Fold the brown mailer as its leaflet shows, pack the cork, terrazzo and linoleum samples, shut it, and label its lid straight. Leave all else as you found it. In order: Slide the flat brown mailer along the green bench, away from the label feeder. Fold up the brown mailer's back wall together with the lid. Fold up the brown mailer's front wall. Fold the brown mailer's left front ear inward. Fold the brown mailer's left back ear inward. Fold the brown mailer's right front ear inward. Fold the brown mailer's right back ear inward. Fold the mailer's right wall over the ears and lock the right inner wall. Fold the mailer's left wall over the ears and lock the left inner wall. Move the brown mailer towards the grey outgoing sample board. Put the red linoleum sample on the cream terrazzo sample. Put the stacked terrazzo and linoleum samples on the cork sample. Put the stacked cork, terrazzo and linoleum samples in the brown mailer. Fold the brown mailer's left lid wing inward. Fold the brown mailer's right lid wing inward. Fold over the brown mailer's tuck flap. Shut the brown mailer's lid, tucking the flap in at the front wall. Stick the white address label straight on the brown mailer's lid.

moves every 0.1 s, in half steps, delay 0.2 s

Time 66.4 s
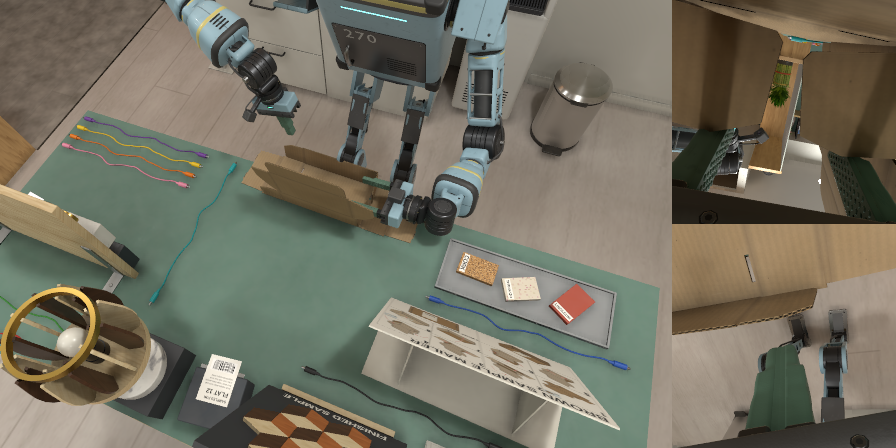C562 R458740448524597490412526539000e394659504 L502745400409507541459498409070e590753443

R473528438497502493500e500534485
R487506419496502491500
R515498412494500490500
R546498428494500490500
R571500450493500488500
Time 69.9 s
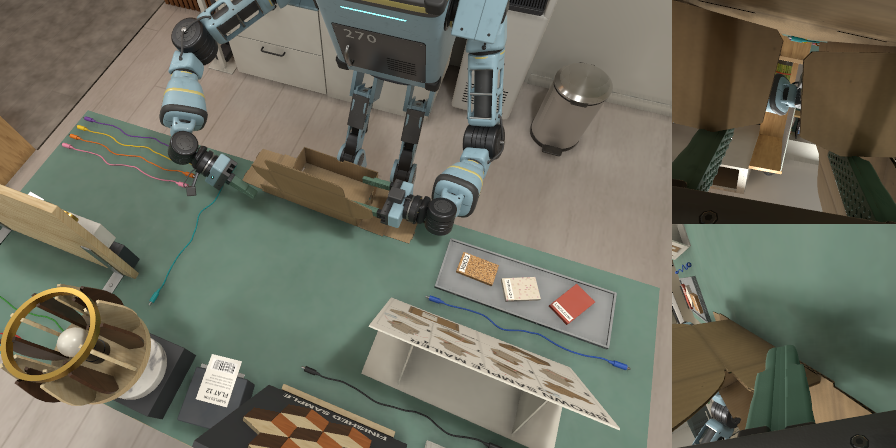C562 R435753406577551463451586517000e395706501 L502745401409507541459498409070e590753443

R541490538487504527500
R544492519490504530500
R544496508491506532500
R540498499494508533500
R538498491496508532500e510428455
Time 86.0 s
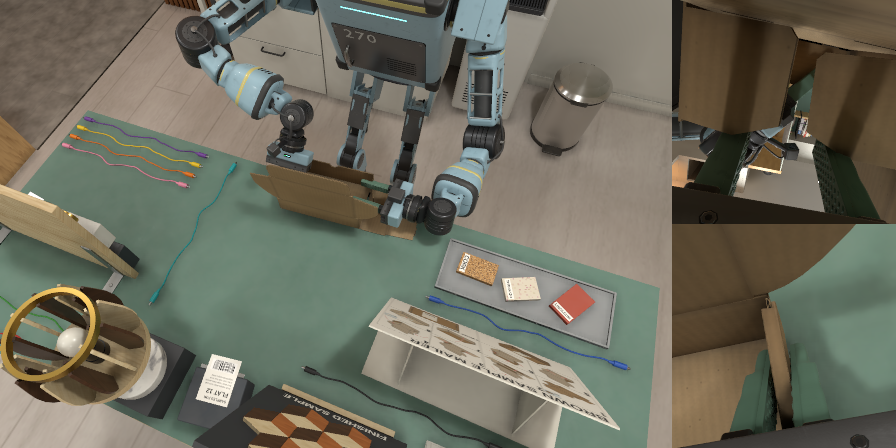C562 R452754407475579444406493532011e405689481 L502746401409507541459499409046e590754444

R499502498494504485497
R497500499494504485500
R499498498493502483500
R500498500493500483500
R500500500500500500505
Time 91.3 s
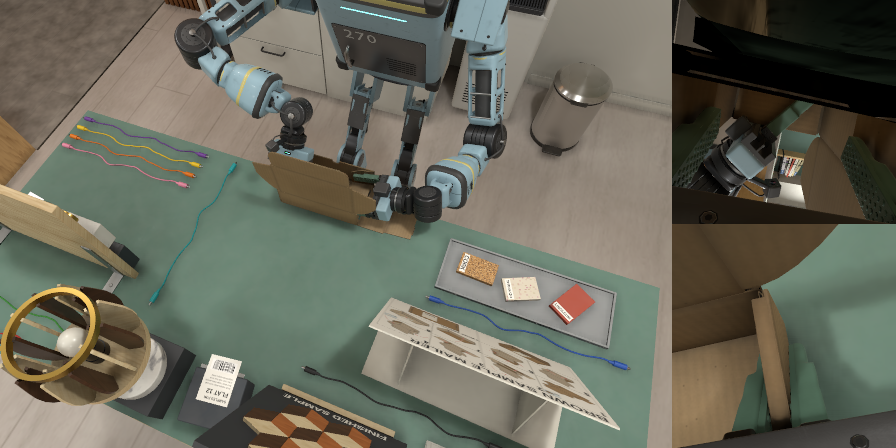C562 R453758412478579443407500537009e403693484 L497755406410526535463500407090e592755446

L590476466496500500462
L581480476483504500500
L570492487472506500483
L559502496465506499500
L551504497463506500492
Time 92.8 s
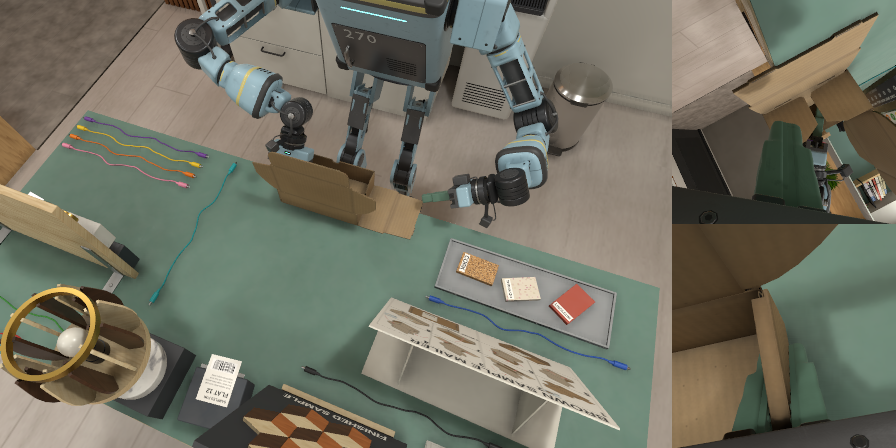C562 R453758412478579443407500537009e403693484 L546752398413548516453436439000e626746454

L520512503465504499500
L514512503466504501500
L508514503464506501500
L506516504463506500500
L504516505463506500500
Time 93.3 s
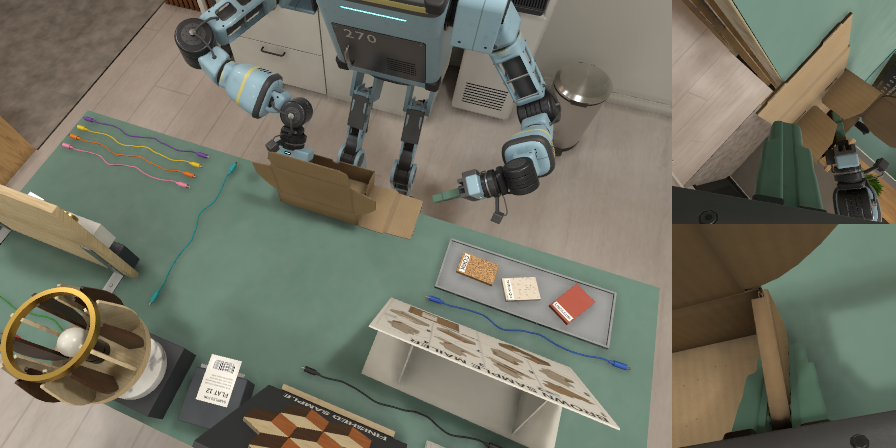C562 R453758412478579443407500537009e403693484 L552755398414551503451419467000e630747463

L502514506463504500500
L502514506463504500500
L504514505466506501500
L503510503479504502500
L500504500494500500500
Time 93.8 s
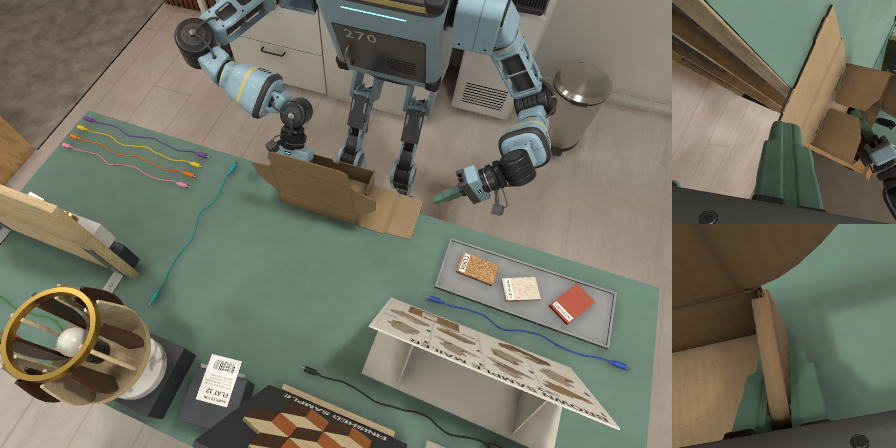C562 R453758412478579443407500537009e403693484 L553759400414550490449414500000e630750473

hold
hold
L490538496
L478572494
L462570498e464526506
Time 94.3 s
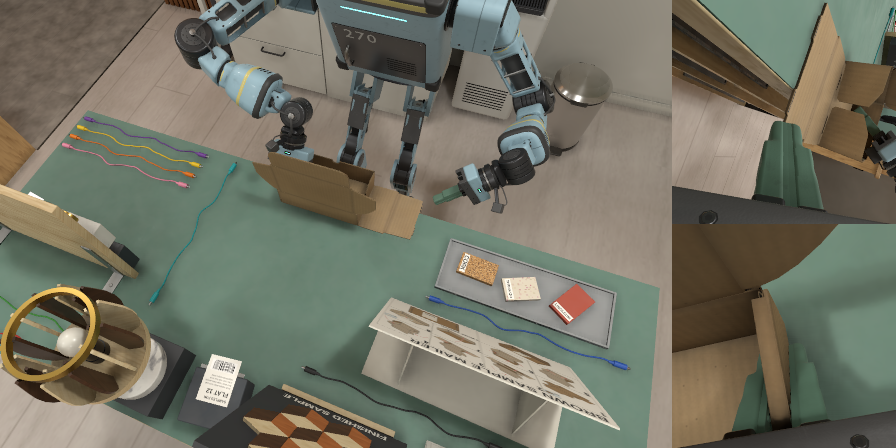C562 R453758412478579443407500537009e403693484 L553760400414550487450414506000e630750476

L454546503499502498500e464522501
L460506507498502494500
L473468507498502490500
L485440506496504484500
L493426503494508479513
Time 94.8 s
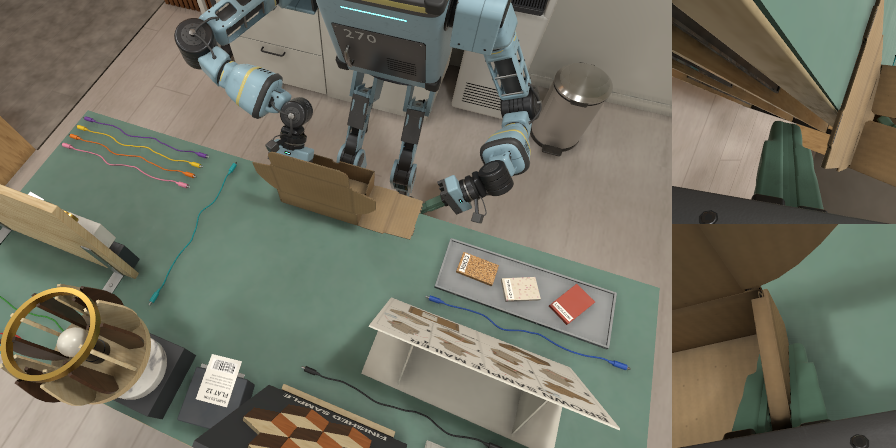C562 R453758412478579443407500537009e403693484 L544771401415552488447415507000e623755476

L492430501492514475500
L489442500489520472510
L486450501486520471500
L480454504486520471511
L477458503487520473500
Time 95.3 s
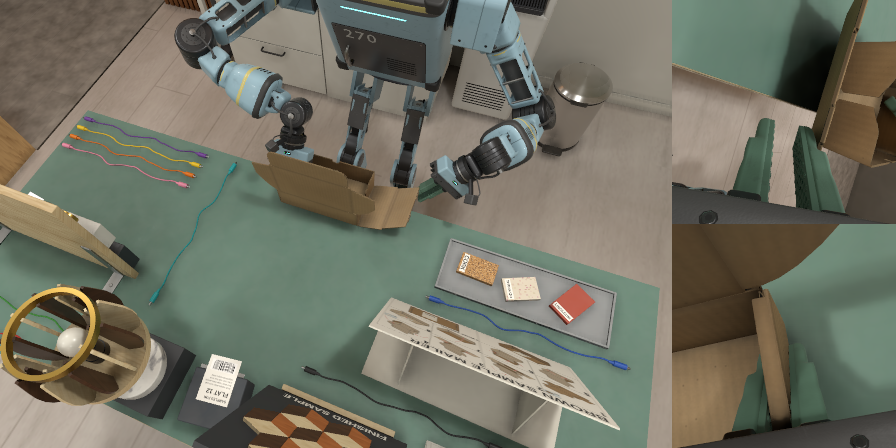C562 R452759412478580444407501538009e403693484 L540754401428569493431430521016e626748460

L477462501488520470513
L474464500489518468500
L470466501489514466514
L465468505488504466500e443456422
L462474507487496468509e446446425
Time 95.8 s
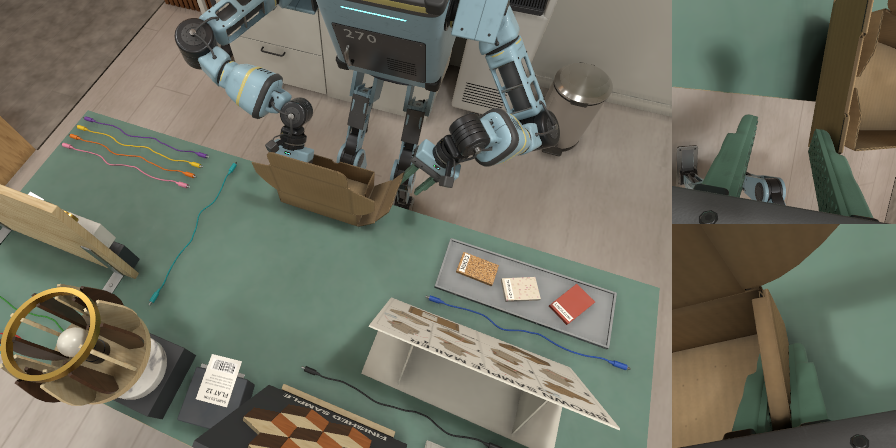C562 R452759412477580444408501538009e403693484 L534743402449586495420455540046e619739438

L451486507490492474500e444446434
L442498506493490481510e442454448
L438508501493490494500e455464464
L441516498494490507507e473488485
L449522490492492523500e495516509
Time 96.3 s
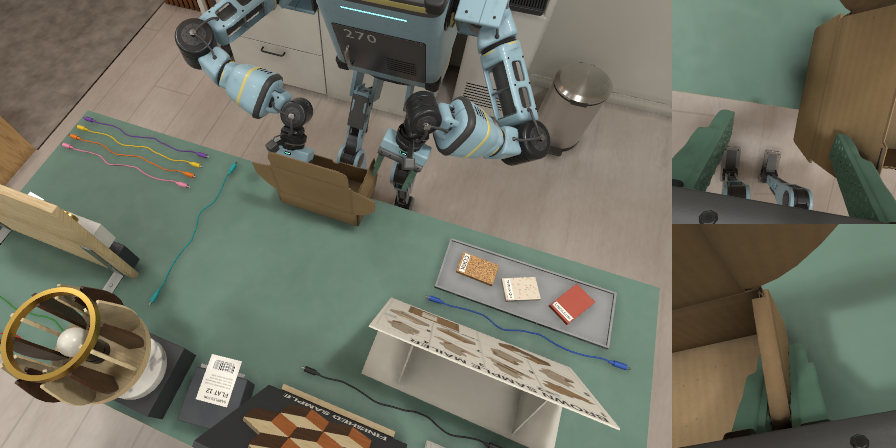C562 R452759412477580444407500538009e403693484 L521738403472595484410480539072e603725419

L453526484489492532491e514534525
L458532480484492530500
L461534477480492521479
L461534477477492512500
L467530477474492500487
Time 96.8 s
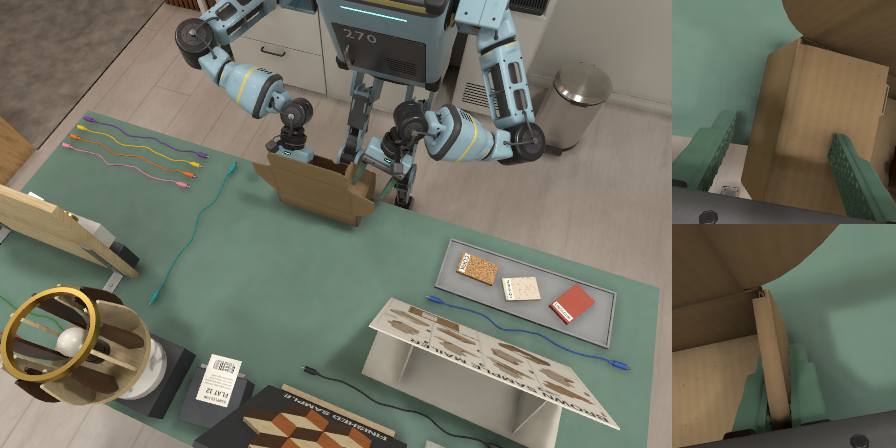C562 R452759412477580444408500538009e403693484 L508745400455585471413466535063e602729421

L478528477473492487500
L490526474473494476492
L497530475475498471500
L499532477478500468494
L505530481482498466496
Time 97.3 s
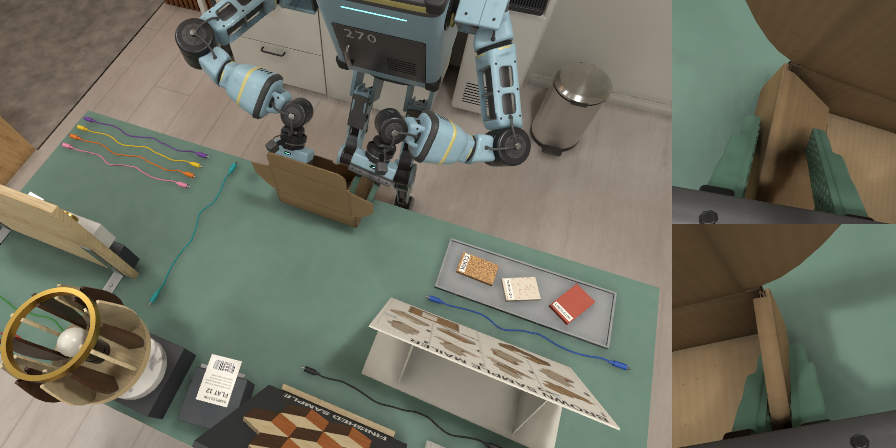C562 R452759412476580444408500539009e403693484 L502752394465579449409483537035e595733422

L507524486485498467500
L508514493492500480500
hold
hold
hold
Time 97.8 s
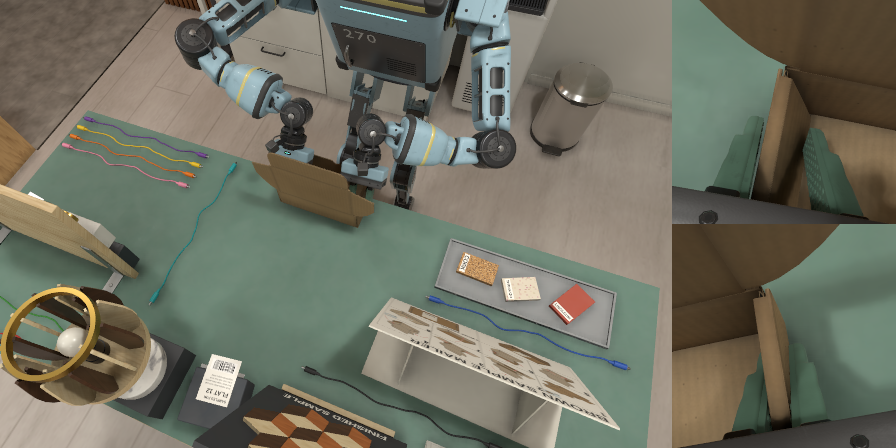C562 R453759412477580444408501538009e403693484 L502757391484578439408510537031e586732420

hold
L503504497501500497495
hold
hold
L504504499499498498495
hold
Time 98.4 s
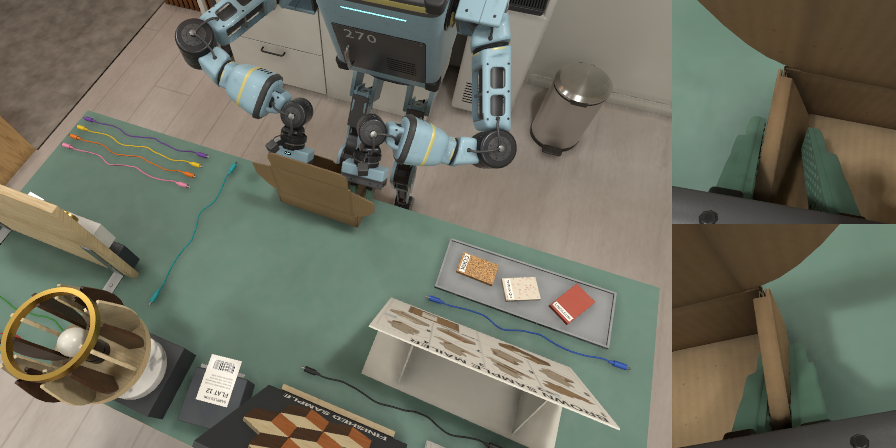C562 R453759412477580444408501538009e403693484 L503757391484578440408510537029e586732420

hold
L503504497503498501495e505496496
L503504497506498509500
L503504497508498514495
L505504496509498516500
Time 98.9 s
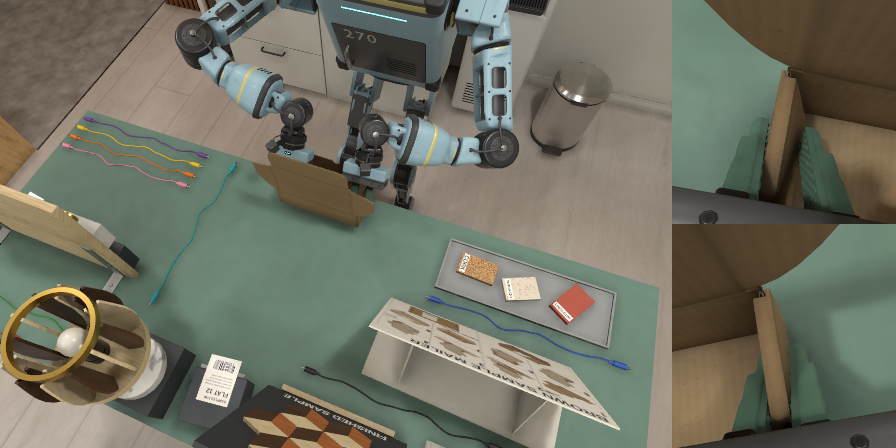C562 R453759412478580444407501538009e403693484 L503757391481578441408506538023e587731420

L506502498507500517495
L504502499507500519500
L504504499503498507495
L501504497494498485500
L501506497491500478500
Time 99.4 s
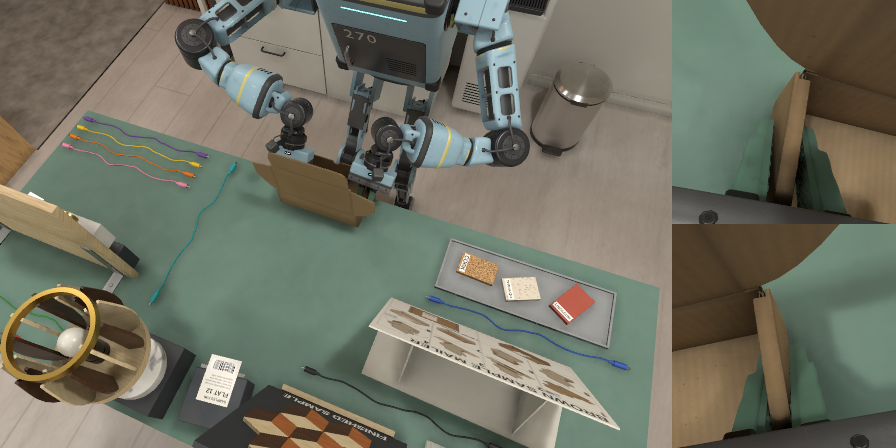C562 R453759412478580444407501538009e403693484 L504757391469578446408489537016e594733422

L501506497497500486500
L501506497500500494495
hold
hold
L503504497496500489510
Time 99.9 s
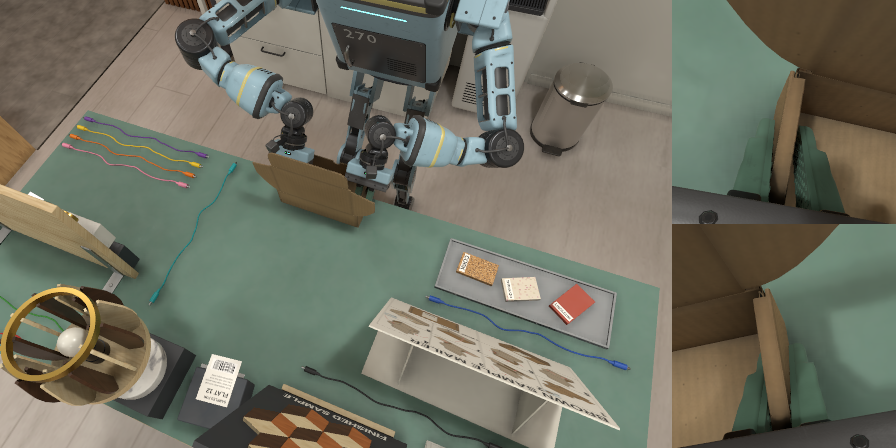C562 R453759412478580444408501538009e403693484 L503757391476578442407499537016e591733421

L503504497493500481507
L503504497496498484500
hold
hold
L502500499499500498500
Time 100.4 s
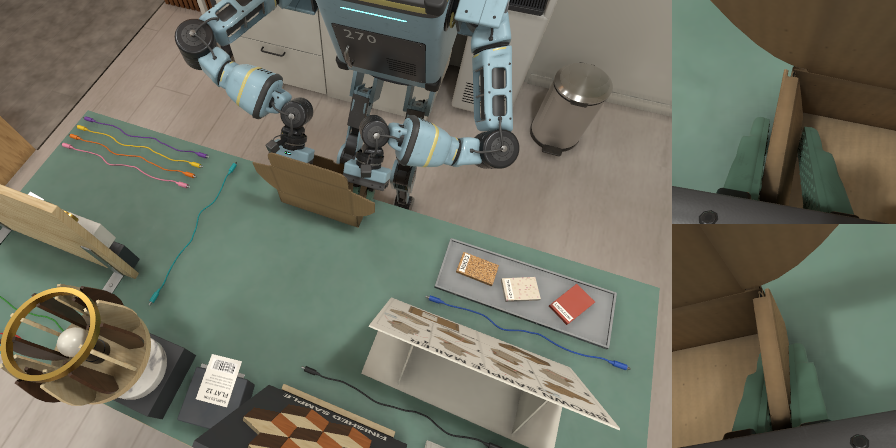C562 R453759412478580444407501538009e403693484 L504757390483578440407508537023e587732420

hold
R498508501
hold
hold
L499500498499500498495
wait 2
L502502499500498500495
hold
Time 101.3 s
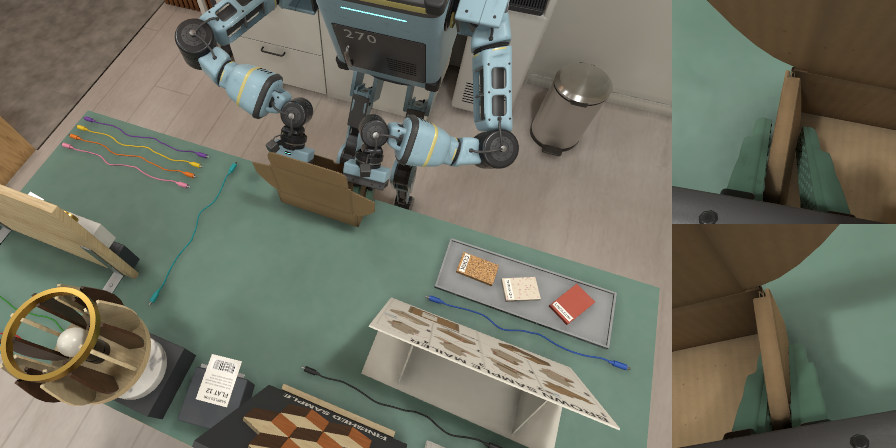C562 R453759412478579443407501538009e403693484 L504757390483578440408509537020e587732420

L499504498499500498495
hold
L498502501499498496496
L498502501
L498502501499500496496
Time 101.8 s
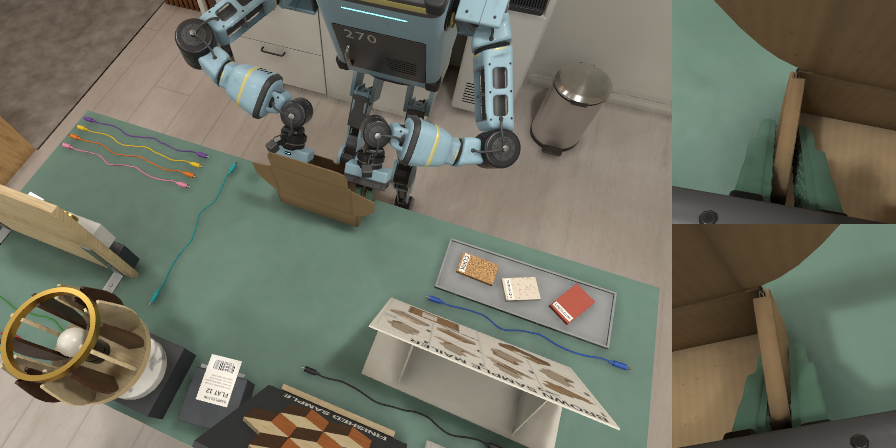C562 R453759412478580444407501538009e403693484 L504757390482578440408507538014e588732420

hold
L496504501499498496497
L496504501501498502500e499496498
L496504501504498509500
L496502501505498513497
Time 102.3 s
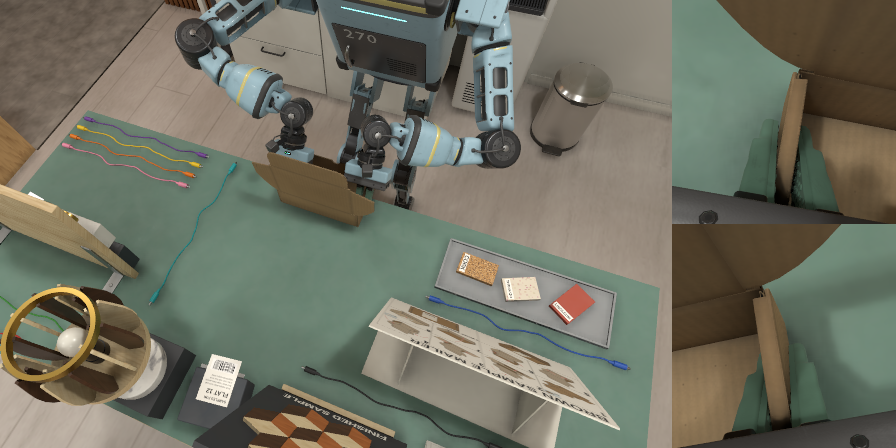C562 R453759412477580444407501538009e403693484 L504757390482578440408507537011e588732420

L498502501506500515500
L498500501507500517500
L498500501507500519500
L498500501504500511505
L500502500497502493500
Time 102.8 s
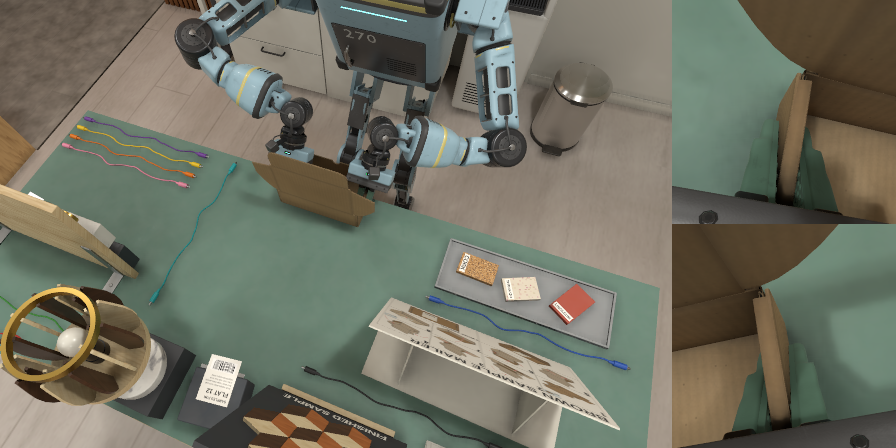C562 R453759412478580444407501538009e403693484 L504757390474578444407495537010e593733422

L499504498494502485500
hold
L498502501501500497505
hold
hold
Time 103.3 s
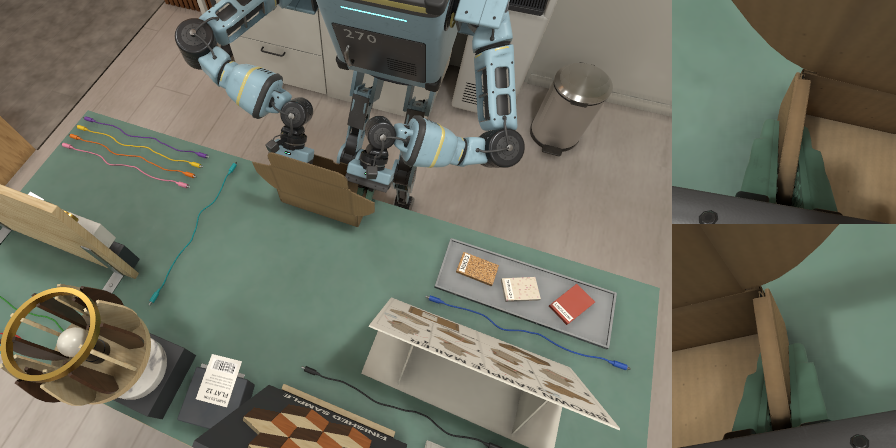C562 R453759412477580444408501538009e403693484 L504757390477578442407500537009e591732421

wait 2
L500512500502500499507
L500520500
L502528499
L502536499502500499507
L504542499
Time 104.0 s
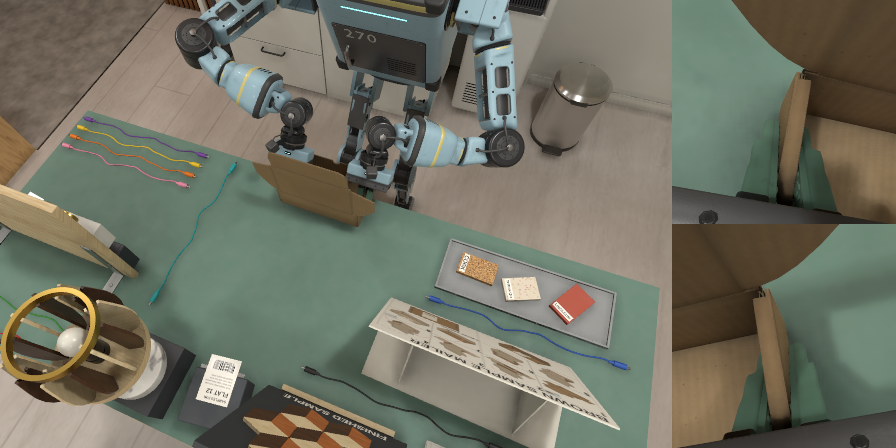C562 R453759412478580444408501538009e403693484 L504758390477578442407500537009e591732421

L503540497
hold
hold
L502534495
hold
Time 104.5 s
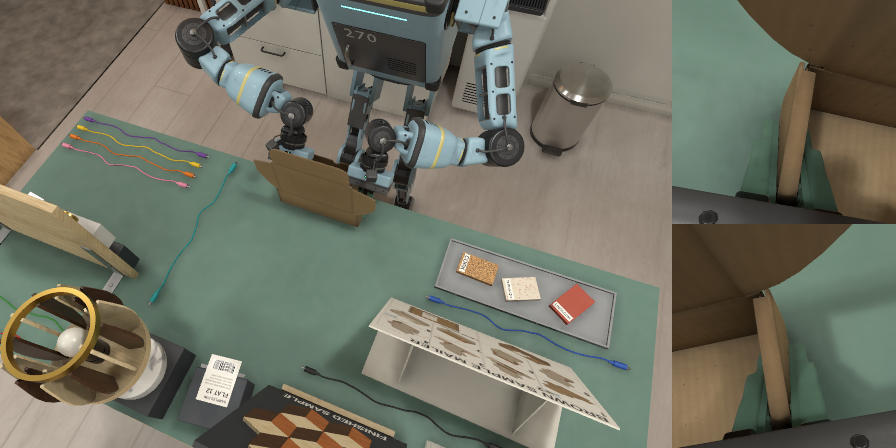C562 R453759413477580444408501538009e403693484 L504760391477580444407500537010e591733422

hold
R499506498 L502530495
R499496498 L502516495
R499484498e497484499 L504500494e507494497
R499474498 L504482494e503488492
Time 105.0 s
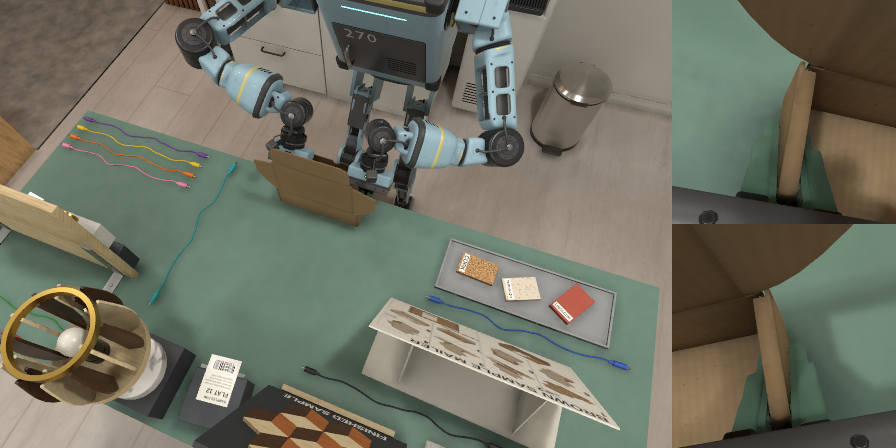C562 R453759413477580444408501538009e403693484 L504760391477580444407500537009e591733422

R500470500 L504468494e499484492
R499480503 L504476499e498490494
Le499496498
hold
hold
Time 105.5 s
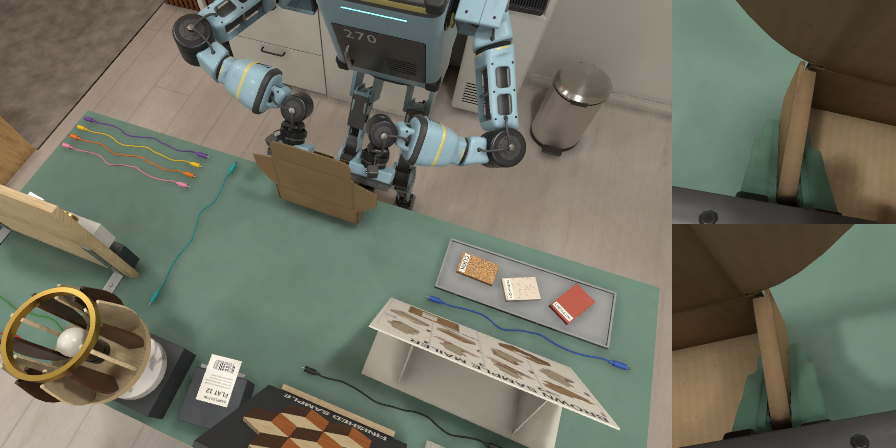C562 R453753412477579443408500538009e403689483 L504755390477579443407500537009e591731420

hold
B500504500
B501510500
R502502499 B502517500
B502524500
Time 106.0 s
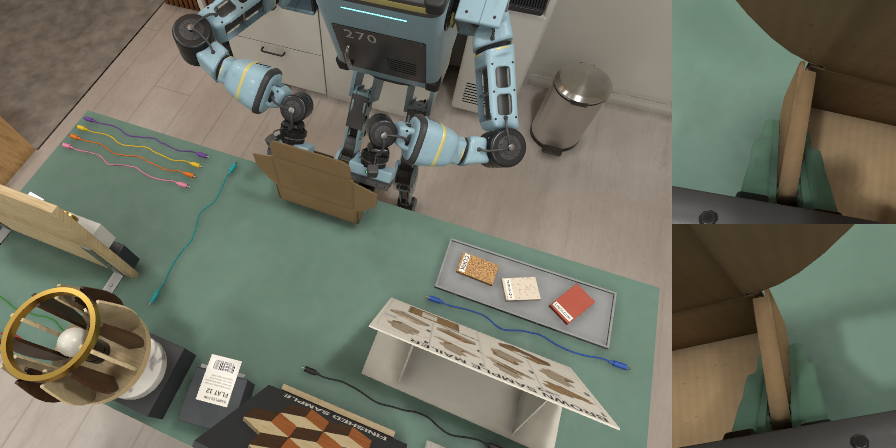C562 R453753412477579443408501538009e403689483 L505755390477579443407500537009e591731420

B502529500
B502531500
B503533500
B503533500
B503530501
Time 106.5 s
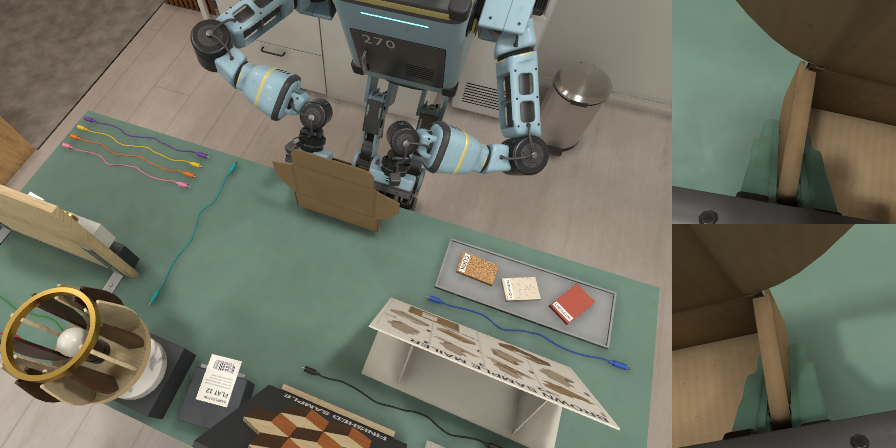C562 R467753405477579443408500538009e415690477 L518755383477579443407500537009e603731414

B502527501
B502522500
B501516500
B501509500
L499500498
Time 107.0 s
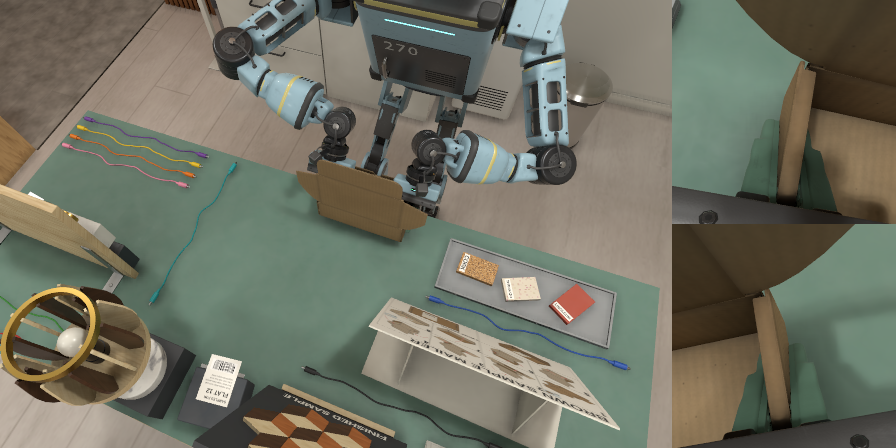C562 R480753398477579443407500538009e429690469 L532755376477579443407500537009e617731407

hold
hold
hold
hold
hold
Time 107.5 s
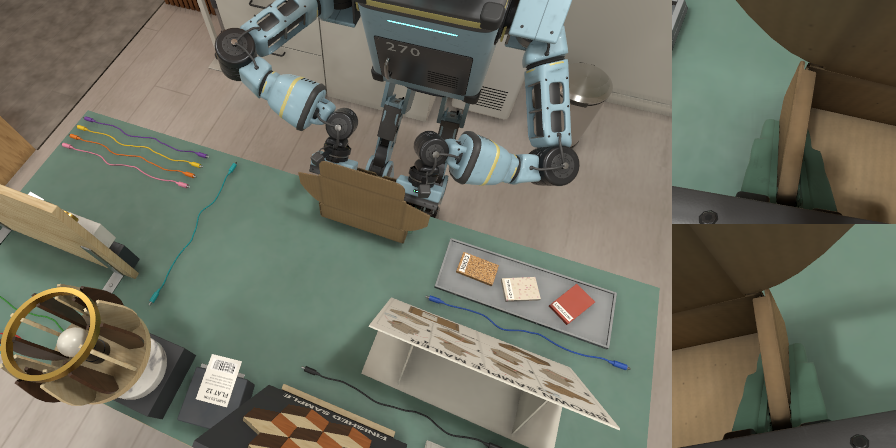C562 R481754397477579443407500538009e431690468 L533755375477579443407500537009e619731405

hold
R489504483500500500500 L489504483500500500500
R480506465 L480506465
R475508458 L475508458
R478510461 L477508459
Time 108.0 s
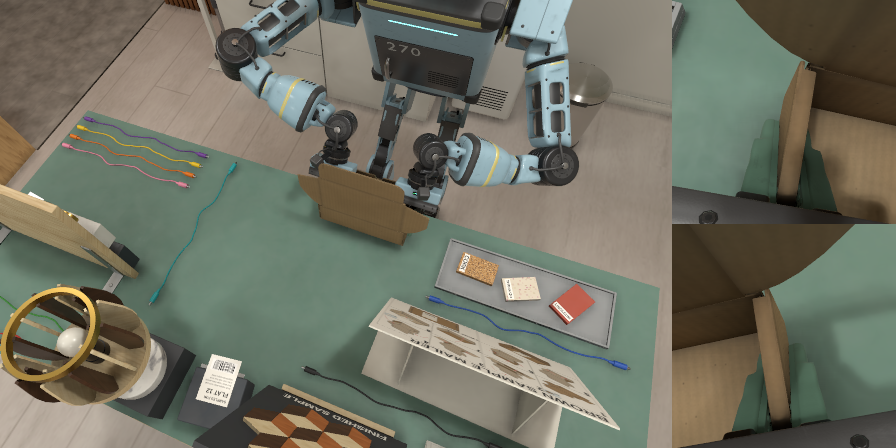C562 R480754395477579443407500538009e431690468 L531756373477579443407500537009e619731405

R487518477 L486516475
R497522493e505508496 L497520493
R503516501e503504497 L500516500
R501506502e501500497
hold
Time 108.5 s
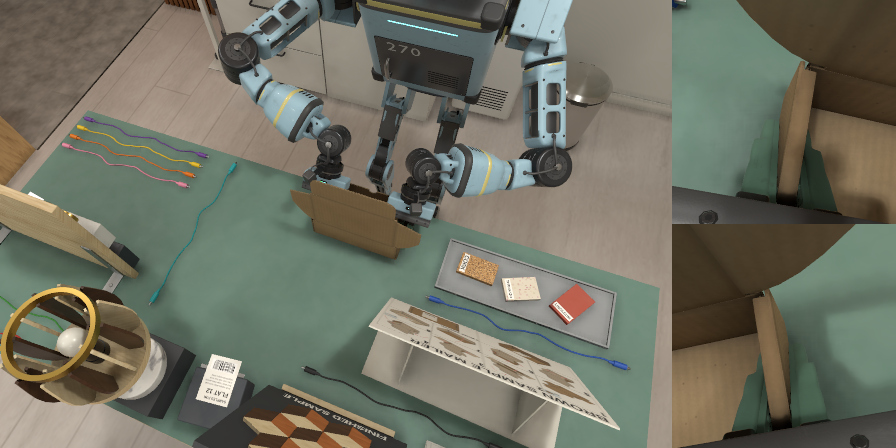C562 R476758388477579443408501538009e432692467 L528760366477579443407500537009e615731405

hold
L500502500496500501515
L501494502496500501526
L505464513e505486491
L513430521498500501506e505474485
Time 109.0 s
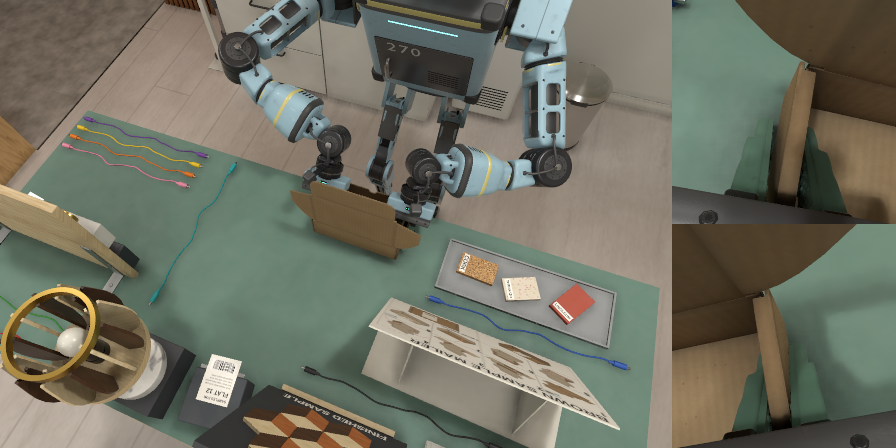C562 R476758388477579444408501538009e432691467 L528760366477579444407500538025e615731405

L525416520501502497500e510468483
L537426513505504496505e521468483
L561456491508508493500
L583488469513514489506
L593504459515516488500
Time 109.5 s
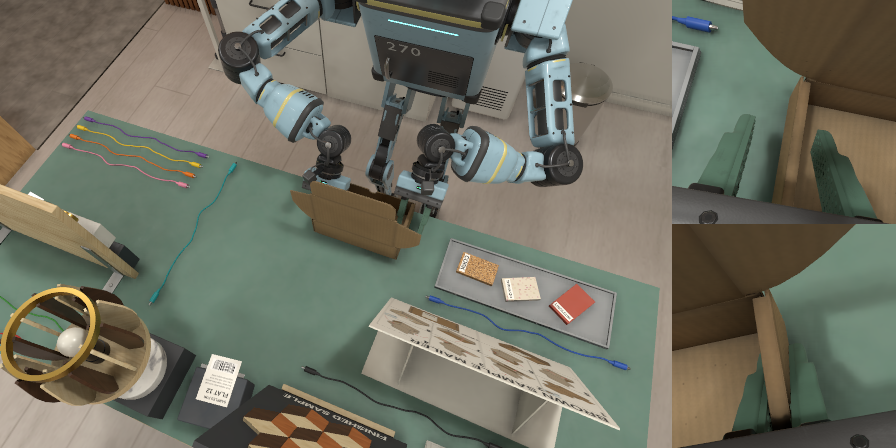C562 R476758388477579443408501538009e432691467 L534742370477581445408501540043e617725401

L595508458515514488505
L593508459515514488500
L591506459515516488506
L593506459516516487500
L593506459516516487505
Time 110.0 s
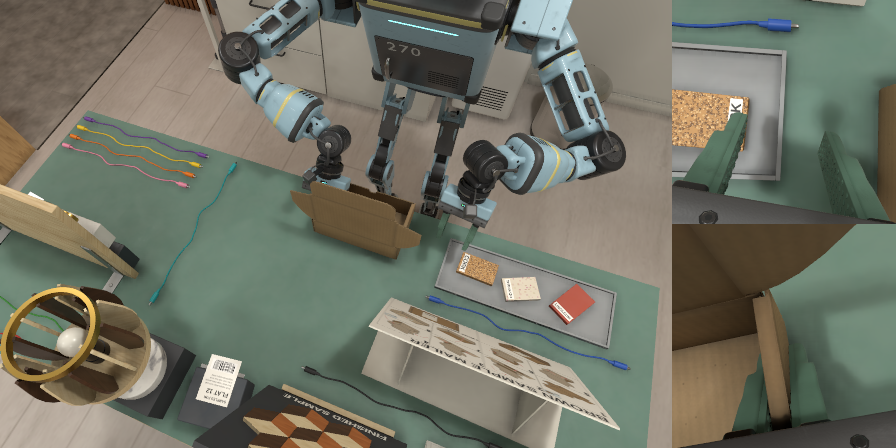C562 R476758388477579443408501538009e432691467 L560743360480589460415504553060e638718403

L595504458515514488500
L595504458515514488506e540468510
L593506459515516488500e533468506
L593504459515516488506
L595504458515514488500
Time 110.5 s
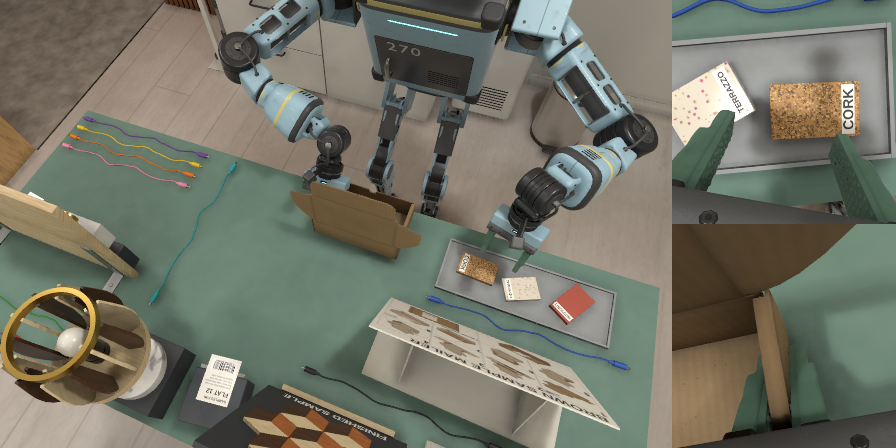C562 R476758388477579444408501538009e432691467 L586744349485596476425505566071e652710406

L595504458514514486505
L593504459514516486500
L594502456515516488506
L594504456515516488500
L588504461512514487500
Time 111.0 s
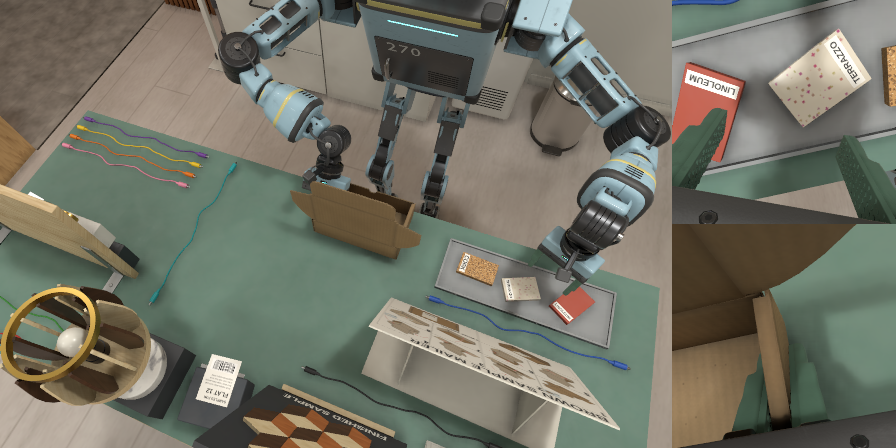C562 R476758388477579444408501538009e432691467 L612745338494599492436502576088e656704406

L553502477507508491500
L519500493
hold
hold
hold
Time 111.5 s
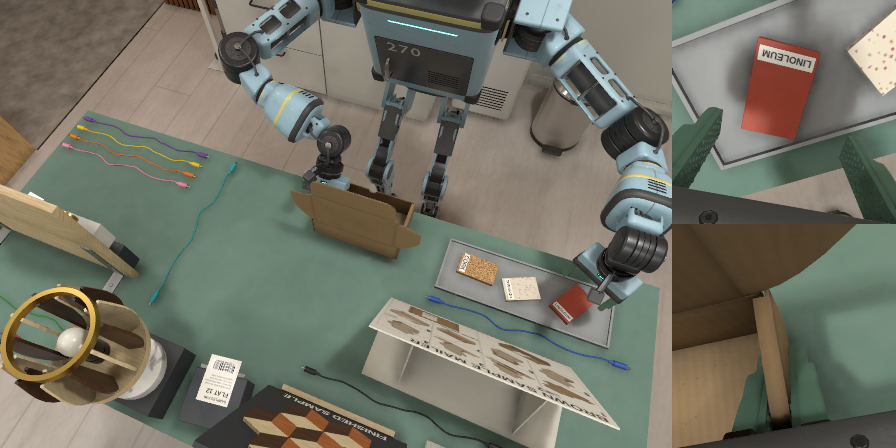C562 R476758388477579444407501538009e432691467 L627745331500600500442499581088e652701403

hold
L497500499
hold
hold
hold
L498534490500500500487
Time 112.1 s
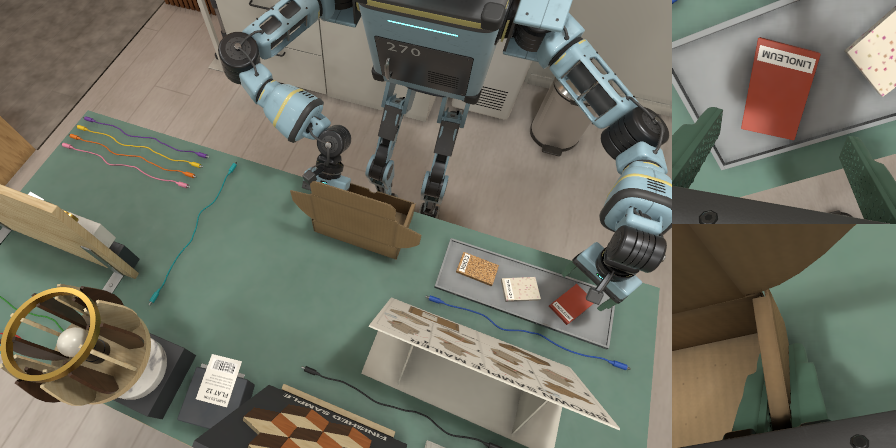C562 R476758388477579444407501538009e432691467 L626745331500600500442500581088e652701403

L498564484500500500486
L497558488
L500536494
L499524498
L498526501
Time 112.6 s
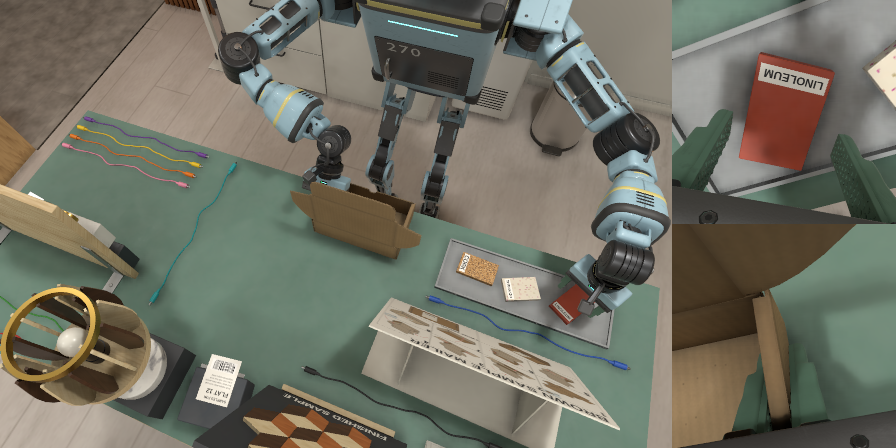C562 R476758388477580444407501538009e432691467 L626756329500600500442500581074e649705402

L500526500
L500524500
hold
L500504500
hold
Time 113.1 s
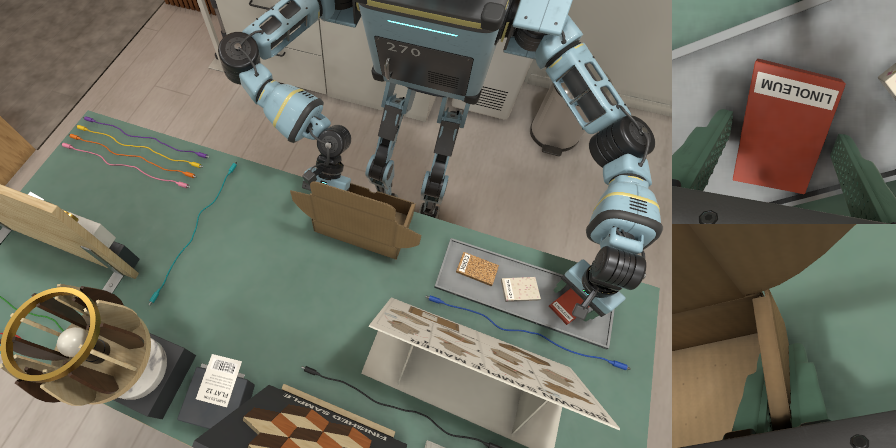C562 R476758388477579444408501538009e432691467 L626762329500600500442500581074e648707402

hold
L500500500
L500498500500500500496
hold
L500498500500500500496
hold
L500500500500500500496
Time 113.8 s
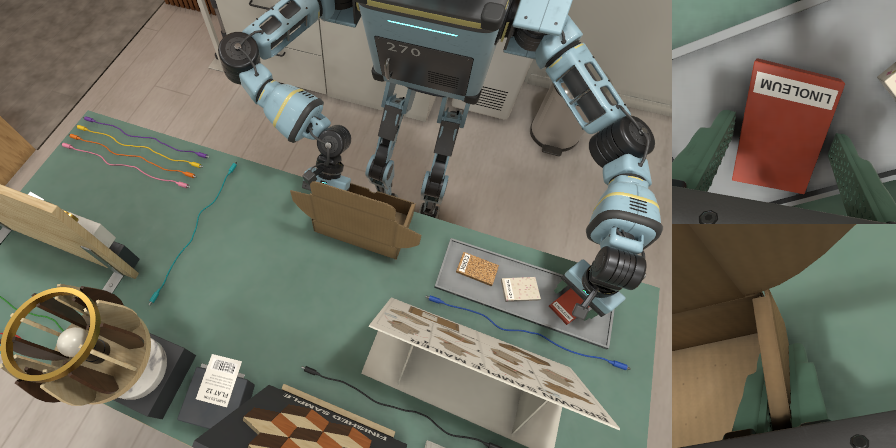C562 R476758388477579444408501538009e432691467 L626762329500600500442500581066e648707402

hold
L500500500500500500496
hold
L500500500500500500496
hold
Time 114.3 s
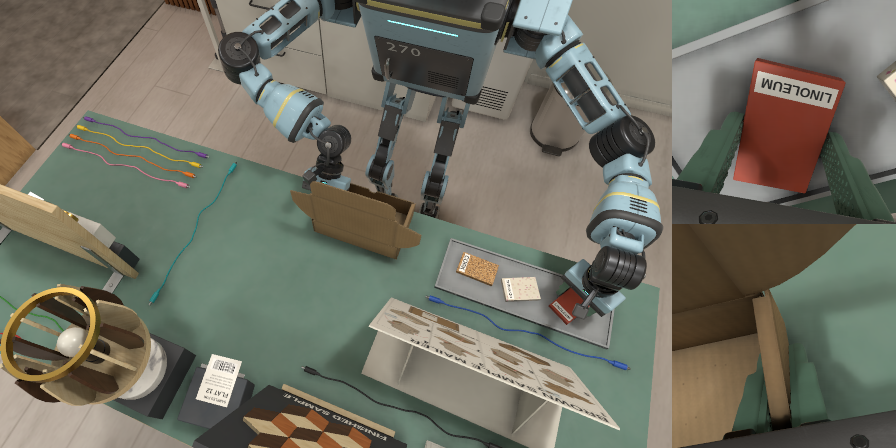C562 R476758388477579444408501538009e432691467 L626762329500600500442500581058e648707402

L499500498500500500496
hold
L500500500500500500496
hold
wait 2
L489472504500508500500
